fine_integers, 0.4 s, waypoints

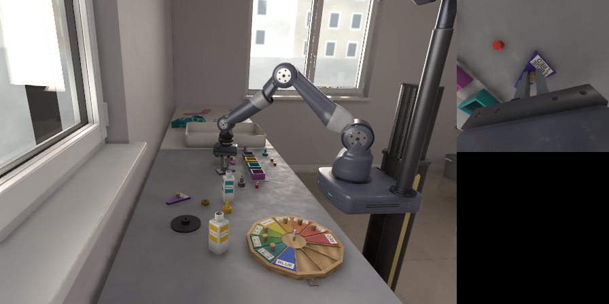R 550 -253 20, 1 0 -100, 98 -22 1, 14. Base. Camera 678 1009 531, -11 -94 -32, -99 10 3
55033,-25310,2008,24476,19561,103,1440,0,0,0

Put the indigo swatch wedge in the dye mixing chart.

54242,-23219,7008,24473,19587,139,33,-34,-6,0
